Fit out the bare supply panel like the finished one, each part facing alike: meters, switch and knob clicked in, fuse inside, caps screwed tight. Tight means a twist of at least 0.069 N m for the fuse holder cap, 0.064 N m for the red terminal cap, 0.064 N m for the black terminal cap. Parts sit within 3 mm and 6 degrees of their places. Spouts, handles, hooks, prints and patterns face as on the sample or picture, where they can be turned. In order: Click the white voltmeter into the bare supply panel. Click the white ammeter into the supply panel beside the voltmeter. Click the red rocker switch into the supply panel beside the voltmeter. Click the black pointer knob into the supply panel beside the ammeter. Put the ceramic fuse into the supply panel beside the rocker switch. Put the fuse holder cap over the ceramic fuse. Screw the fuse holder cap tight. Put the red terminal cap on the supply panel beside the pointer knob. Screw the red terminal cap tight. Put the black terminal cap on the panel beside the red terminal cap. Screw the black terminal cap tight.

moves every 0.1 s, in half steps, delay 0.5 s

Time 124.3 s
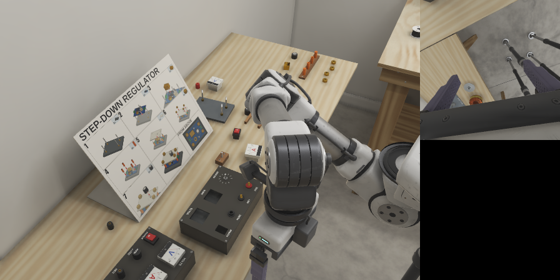C544 R523652334500600501565499576110e528632415

hold
B500499500
B502496500
B503491500
B505486500
B506482500
B508478500
B510474500
B511470500
B512467500
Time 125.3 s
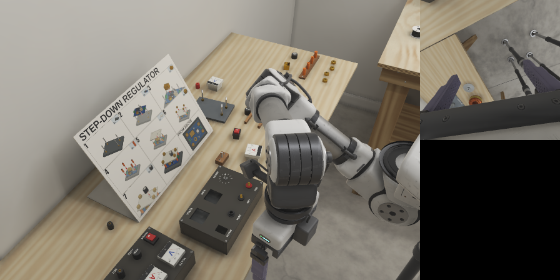C544 R524653336500600501565499576110e529632418

B513464500
B514462500
B515460500
B516458500
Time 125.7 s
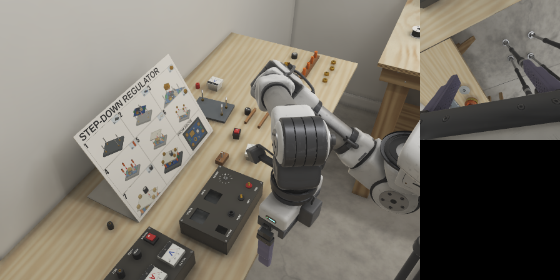C544 R528652348500600501565499576110e533632429

B516456500
B516455500
B516454500
B517454500
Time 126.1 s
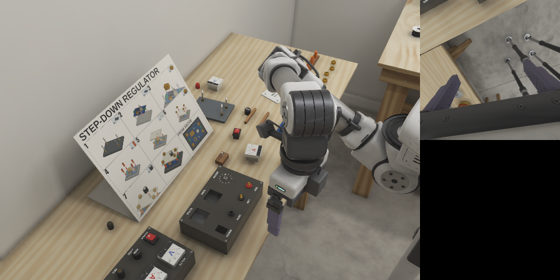C544 R533652362500600501565499576110e539632445

B517455500
B516456500
B515457500
B515458500
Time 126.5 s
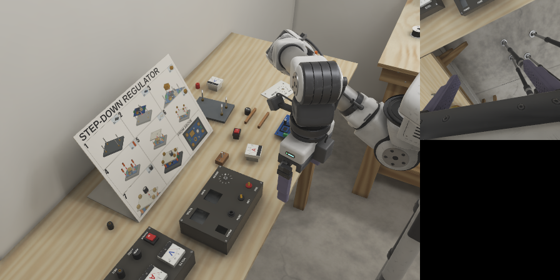C544 R541652382500600501565499576110e546632463

B514461500
B513463500
B512466500
B511470500
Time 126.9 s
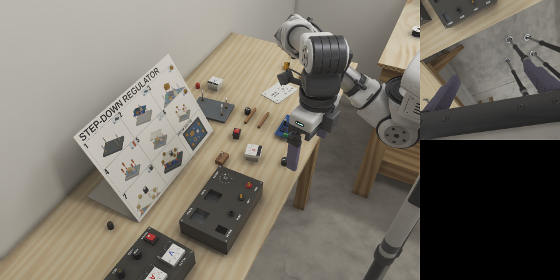C544 R547652399500600501565499576110e553632482

B510474499
B509477499
B507481500
B505485500
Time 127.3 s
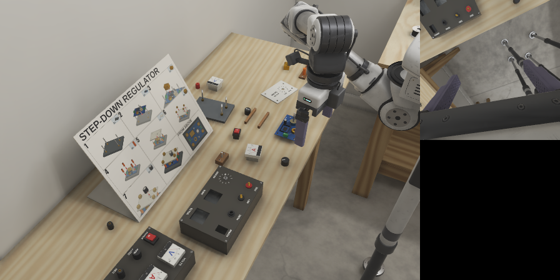C544 R554652417500600501565499576110e559632498

B504490500
B502494500
hold
hold
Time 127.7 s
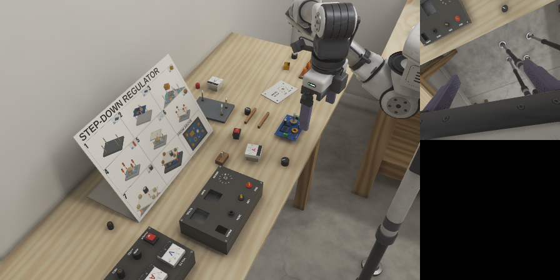C544 R557652427500600500565499576110e563632508

hold
hold
hold
hold
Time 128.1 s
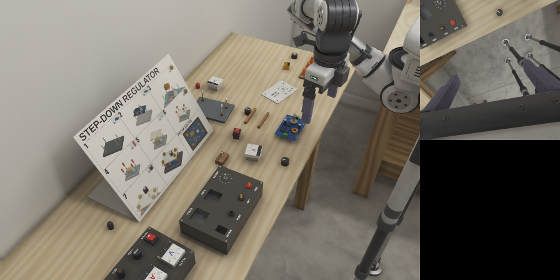C544 R559652430500600500565499576110e564632511

hold
R494504511500506500460
R487512527498514500460
R475522554498518500460
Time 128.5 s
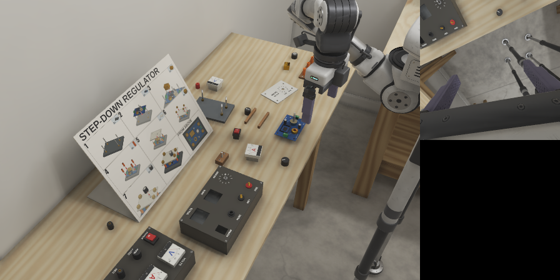C544 R559652430500600501565499576110e564632511

R463532577500522500500
R454540595500524500462
R451544606500528500500
R448544611500530500500e557524586
R448544613502532500500e568512580
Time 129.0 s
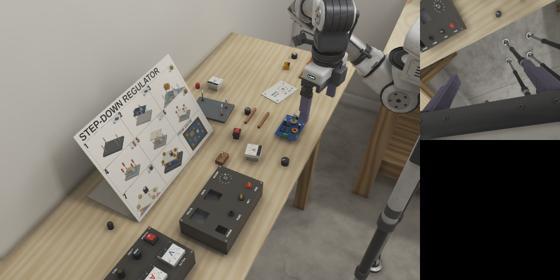C544 R557654433500600500570500572110e565634517

R448544611502534502500e561520569
R448546611500536502500e555528560
R448546611500536500500e564508550
R448544611500538500500e560504543
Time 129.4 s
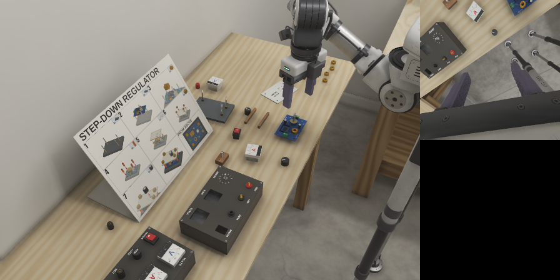C544 R547663454500600499582500558070e573642534

R448544611502538502500e546514535
R448544611500538500500
R448546611500538500500
R448544611500538502500
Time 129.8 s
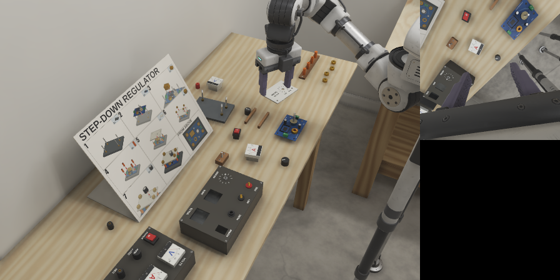C544 R536672477500600499593500536068e586645548

R448544611502536502500
R448544611502536500500
R448546611500534500500
R448546611500532502500
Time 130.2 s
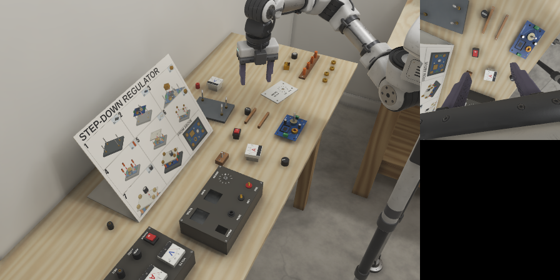C544 R526681501501600499600500509068e594650554

R447546609502530502500
R448546605502528502500
R454548591500524502500
R461552578500522502500
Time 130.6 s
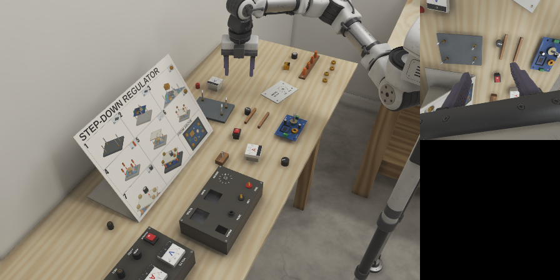C544 R514692527501600499598499479068e595655557

R469558558502518500500
R478564541502514500500
R486556521
R493540506500502502500
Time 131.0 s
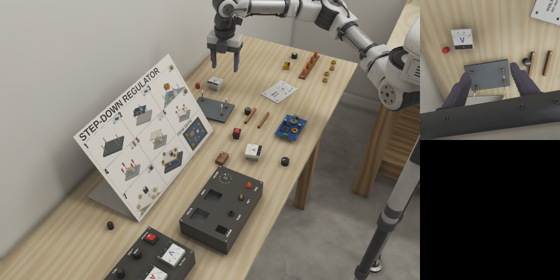C544 R504702549500600499591500459068e592660556

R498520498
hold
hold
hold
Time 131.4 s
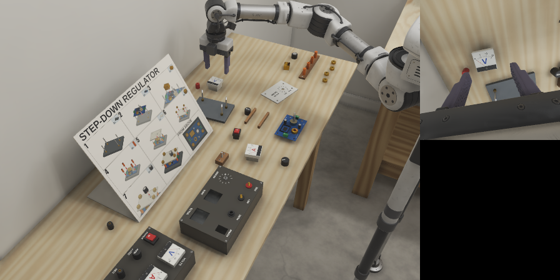C544 R500713559501600500587499450068e588666556

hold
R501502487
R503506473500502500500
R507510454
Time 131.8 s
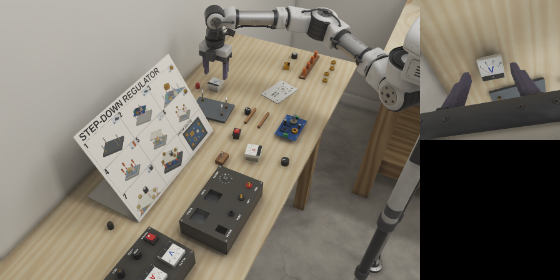C544 R499717559500600500587500450068e589667556

R509514443
R506520452
R504528471
R501530487
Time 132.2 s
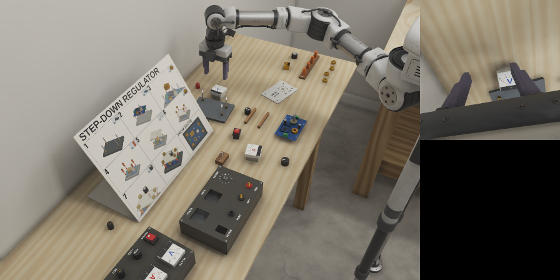C544 R499718557500600500587500450068e589668556

R501526496
R500516500
hold
hold
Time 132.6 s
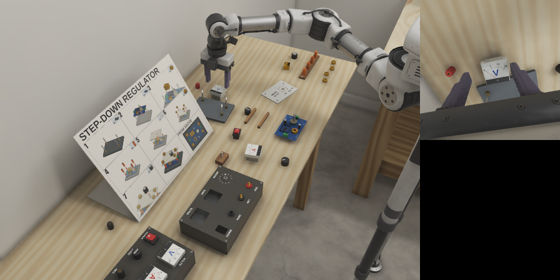C544 R501721547500600501586501449068e590669557

R500500500500500500460
R500500500500500500460
R500500500500500500460
hold
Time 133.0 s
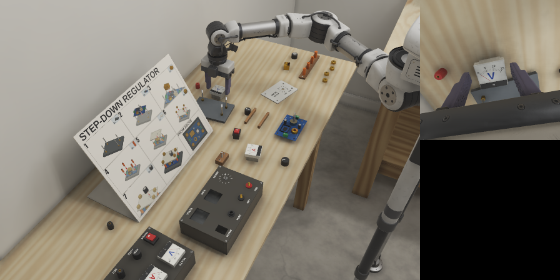C544 R501726546500600500586500449068e590671557

R500500500500500500460
R500500500500500500490
R500500500500500500490
R500500500500500500490
hold
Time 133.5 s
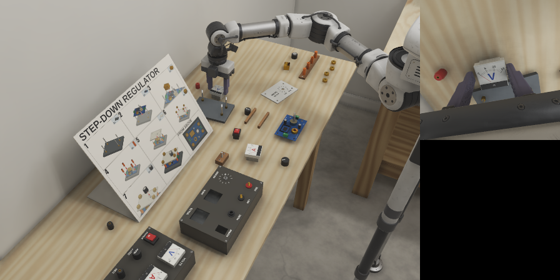C544 R501726546500600500586500449047e590671557

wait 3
R500486500
R500466500
R500438500
R499416496
R498410482500496500500
R496418462500488500500
R492440432500480500500
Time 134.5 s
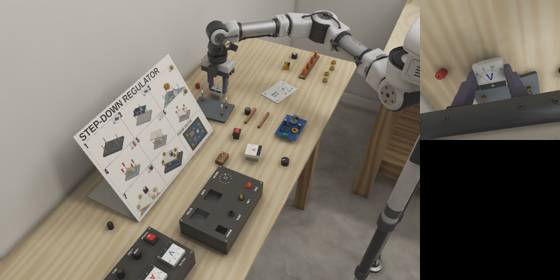C544 R501721546500600500586500449047e590669557

R490462404500476498500
R488482382500472498500
R487494370500466500500
R486498366500462500500
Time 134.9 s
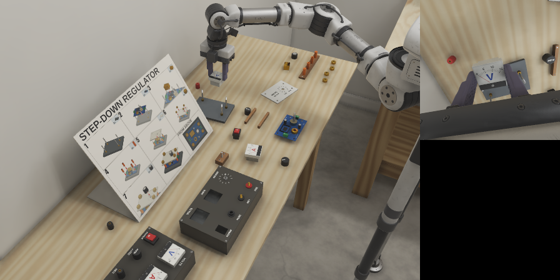C544 R500705543500600500588501453047e588661555

R488500366498460500500
R488500366498458500500
R486500366500458500500
R486500366500456500500
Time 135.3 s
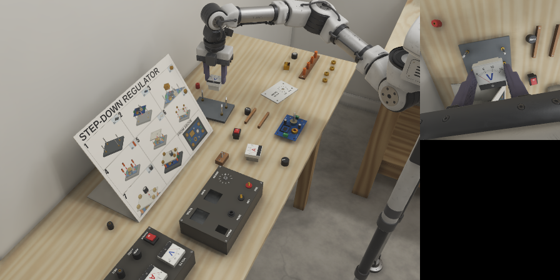C544 R497700516500600501597500475047e581658549

R486500366500454500500e441508431
R486500366498452500500
R486500366500454500500
R487500368500454500500
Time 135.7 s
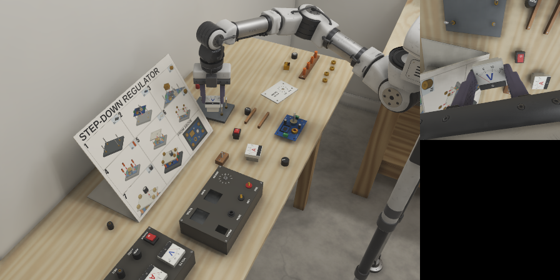C544 R495700492500600500600500501047e570657539

R486500366500454502500
R486500366498456502500
R486498366498458500500
R487500368500460500500
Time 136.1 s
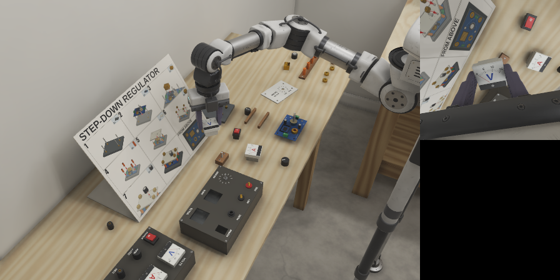C544 R492700464500600500594500535047e557658522

R487500370500462502500
R488502384500466502500
R490506402500470500500
R492514420500474500500
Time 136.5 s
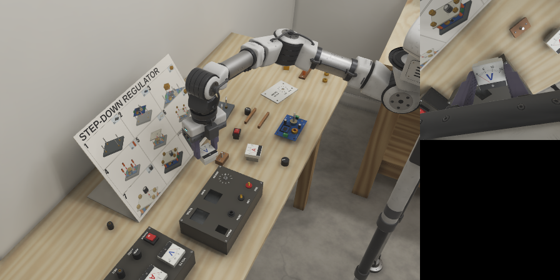C544 R489700436500600500578500563047e548659501

R492522434498478502500
R495528458498486502500
R497528478500492500500
R498518492
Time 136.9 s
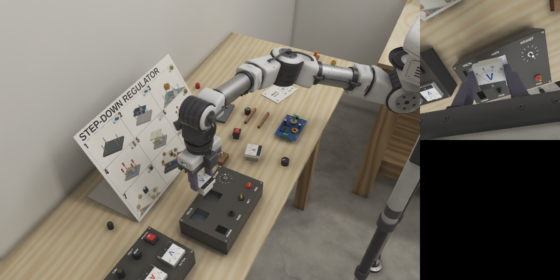C544 R486701409501600500558499582047e545659476

R500506498500500500500
R500500500
hold
hold
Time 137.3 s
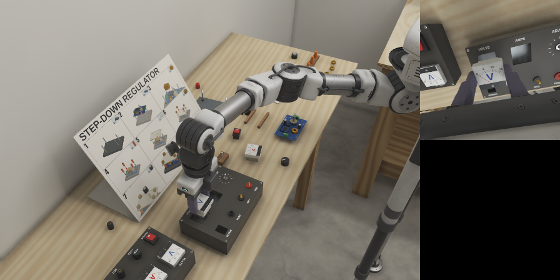C544 R486706401500600500549500587047e545662467

R496502501500502500500
R494504501
R494508501500502500500
R498512500
R500512500
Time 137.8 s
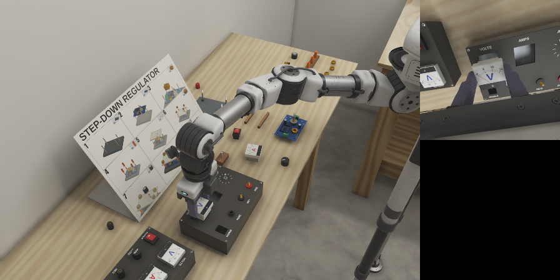C544 R485707401500600500550500587047e545663466

R500512500
R500512500
R500512502
R500510502
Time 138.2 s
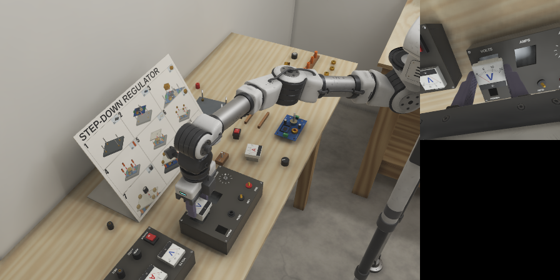C544 R484708401500600500551500586047e545663466

R500510500
R500512500
R500512500
R500512500
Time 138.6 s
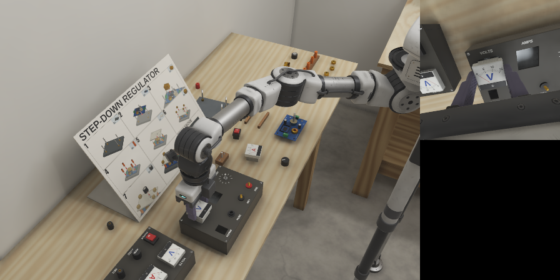C544 R485711401500600500551500586047e545665467

R500512500
R500512500
R500512500
R500512500
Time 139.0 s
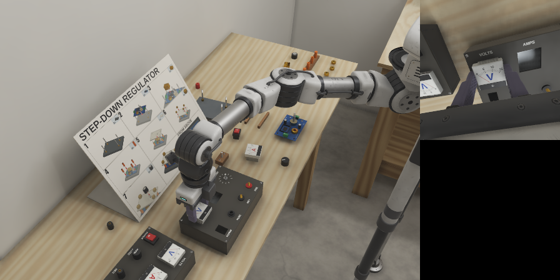C544 R485713401500600500551500586047e545666467

R500516500
R500502500500500500500
hold
hold
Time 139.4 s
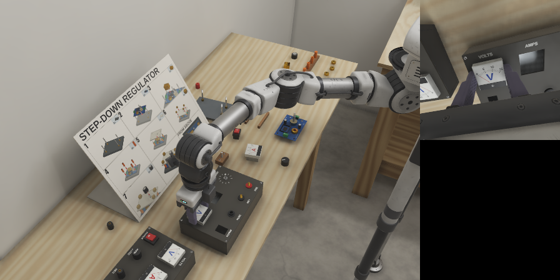C544 R484715401500600500551500586047e544667467

hold
hold
hold
hold
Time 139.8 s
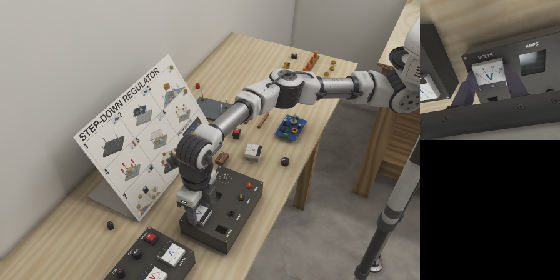C544 R484715401500600500551500586047e544667468

R500510500
R500518500
R500526500
R500532500
R502532500
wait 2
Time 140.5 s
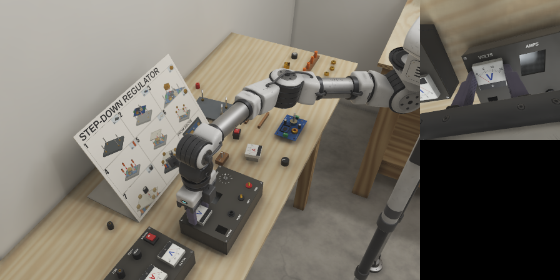C544 R484715401499600499551501586047e544667468

R502518500
R502506500502500498510
R502502500
hold
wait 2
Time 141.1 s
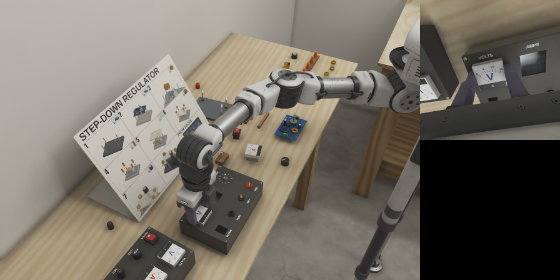C544 R484716401499600500551501586047e544667468

R500500500500500500500
R500498500
R500484500
R500470502
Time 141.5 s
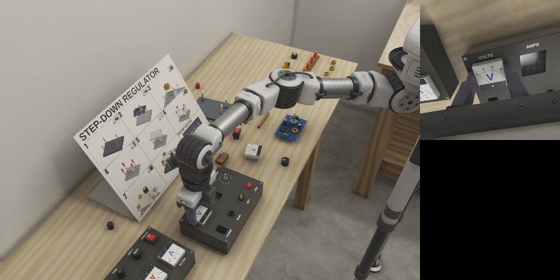C544 R485716401500600500551500586057e544667468

R506462509500498500500
R515464523500496500511
R534474554500494500500
R552484583500492500500
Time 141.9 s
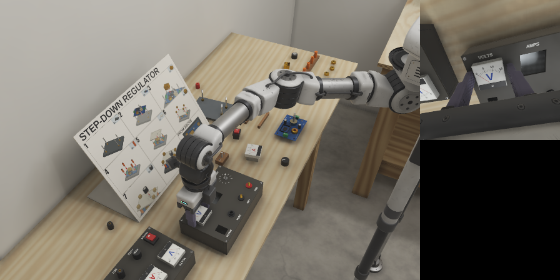C544 R485714401500600500551500586057e544667468

R567494607500490498500
R573498616500488498500
R576502619500486498500
R576502619502486498500
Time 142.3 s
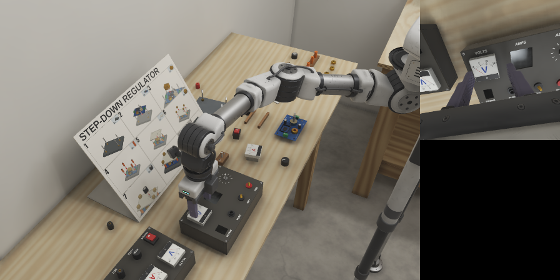C544 R490707409499600500548500588057e544663475

R576502619502486498500
R575502617500486498500
R572508612500488498500
R566518603502490498500e567522596
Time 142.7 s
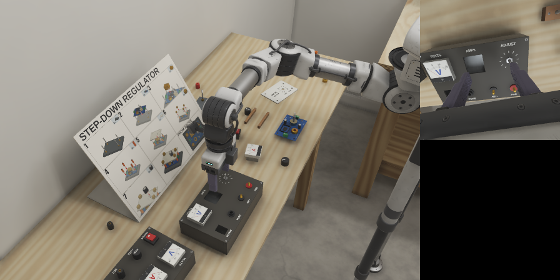C544 R502707429499600499541501591068e549662505

R552534581502490498500e557534576
R537550558500492498500
R519552531
R508542511
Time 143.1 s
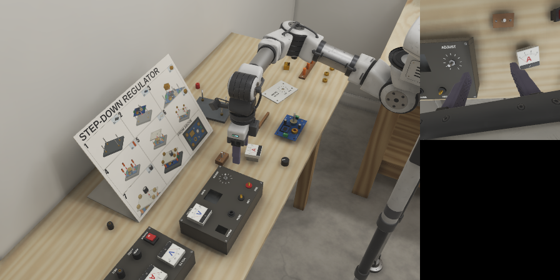C544 R518707453499600499532501595068e562663531

R500524500
R500508500
hold
hold
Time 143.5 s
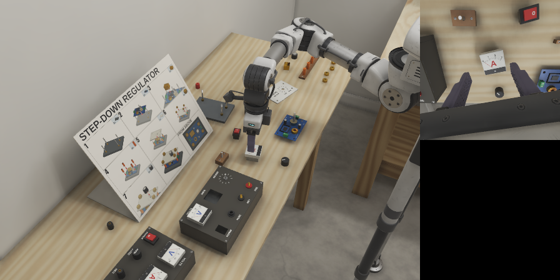C544 R526717466500600499527501596068e571670543

R500512500
R500526500
R500532500
R500528500
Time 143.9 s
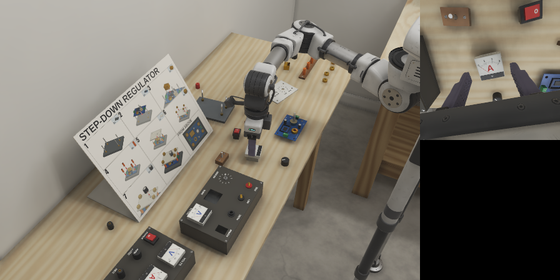C544 R526719466500600499527500596068e571671544

R500518500
hold
hold
R500500500500498500460
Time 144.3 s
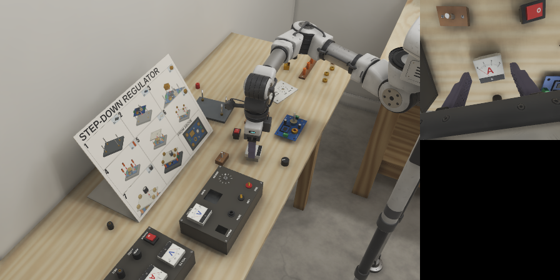C544 R526723466500600500527500596068e571673544

R500500500500498500460
R500500500500500500460
R500500500500500500460
R500500500500500500460
R500500500500500500490
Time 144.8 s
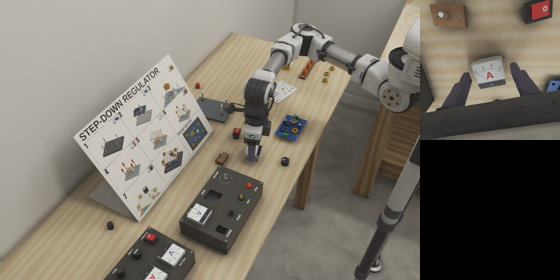C544 R526726466500600500527500596068e571674544

R500500500500500500490
R500500500500500500490
hold
hold
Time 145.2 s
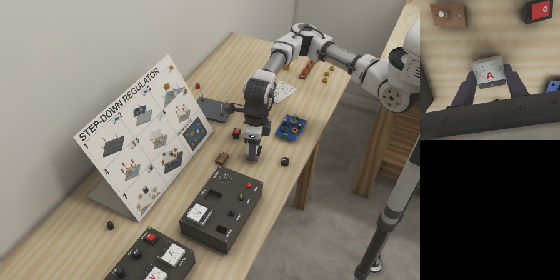C544 R526726466500600499526500596047e571674544

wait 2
R500486500
R500468500
R500440500
R498420498
R491414488502502500500
R482420471502506500500e481436465
R463440442500508500500e465430442
R448458417500510500500e449448421
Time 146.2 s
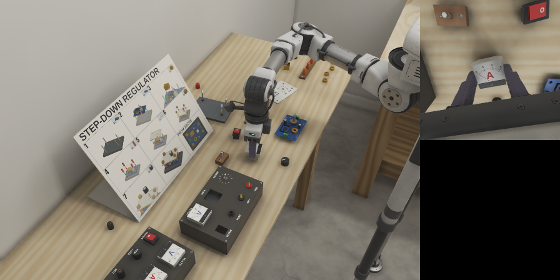C544 R526721466500600500526500596047e571671544

R436480399500512500500e437472403
R430494392500514502500
R428500390498516502500
R430502392498516502500
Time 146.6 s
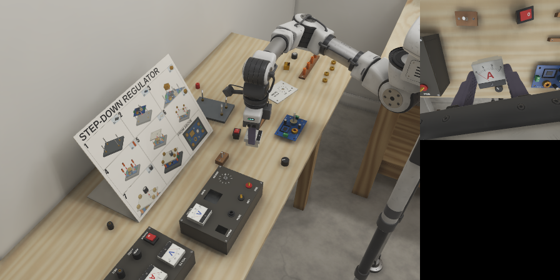C544 R522703460500600500530500595047e567658536

R436506401500514502500
R443512414500512502500
R455522432498512502500
R467532450498510502500
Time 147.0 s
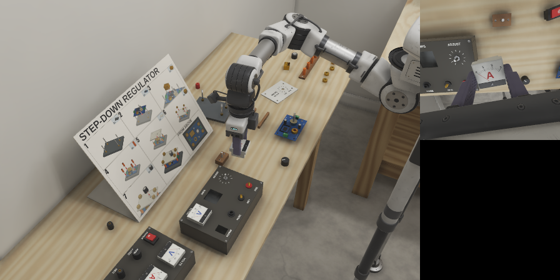C544 R510700441501600500538499593047e554654514

R480536473
R490534490500502500500
R498522498
hold
